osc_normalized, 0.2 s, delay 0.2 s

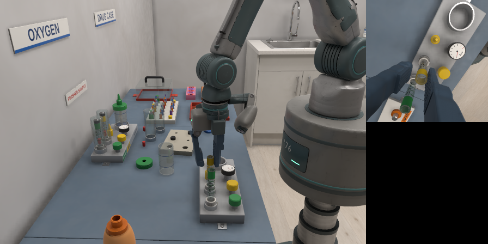R 477 101 130, 0 0 -100, -99 11 0, 28. Base. Camera 722 763 549, -22 -89 -40, -97 24 -2

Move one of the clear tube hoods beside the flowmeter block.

[-0.004, 0.002, 0.003, 0.000, 0.000, 0.000, 0.38, 0.000, 0.000, 0.000]
